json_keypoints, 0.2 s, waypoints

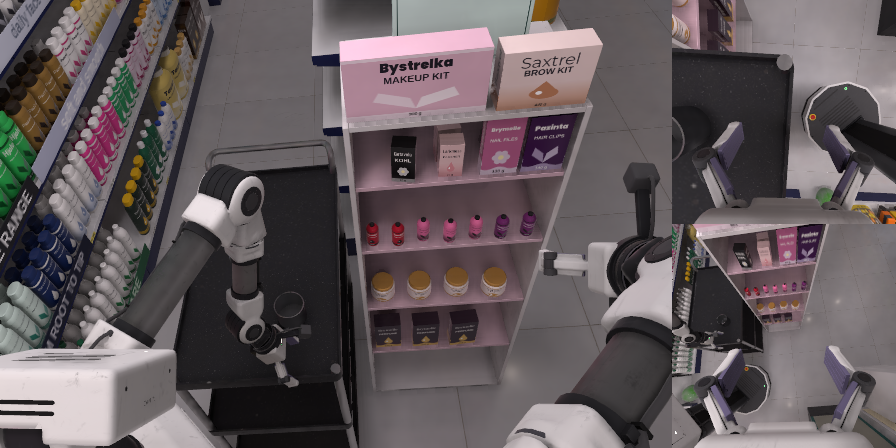R 589 -225 1559, 47 45 -76, 66 -75 -4, 96. L 393 244 930, 24 -23 -94, -69 -72 -1, 96. Camera 138 -306 2107, 41 50 -76, 69 -72 -10
{"right": {"points": [532.4, -279.2, 1650.0, 550.4, -181.4, 1561.2, 627.1, -268.3, 1556.9]}, "left": {"points": [363.4, 271.3, 1043.5, 352.4, 202.3, 930.1, 432.9, 285.8, 930.7]}}

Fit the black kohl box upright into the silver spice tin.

{"right": {"points": [532.6, -279.6, 1649.8, 550.7, -181.8, 1561.1, 627.4, -268.7, 1556.8]}, "left": {"points": [361.2, 270.7, 1042.3, 349.9, 200.7, 929.4, 431.5, 283.2, 929.7]}}
